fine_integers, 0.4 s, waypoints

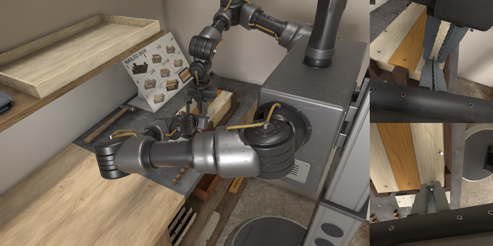R 453 -94 928, 0 0 -100, -99 -16 0, 14. L 451 -78 907, 15 -86 -48, -99 -17 0, 1. Base. Camera -36 672 1589, 48 -62 -62, -83 -56 -9
45323,-9352,92837,23895,-20379,45,1356,45090,-7844,90679,17194,-14533,10207,89,0,0,0

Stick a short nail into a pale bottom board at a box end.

44539,-9379,93295,24003,-20291,-87,1356,45056,-7751,90350,17196,-14532,10203,0,0,2,3
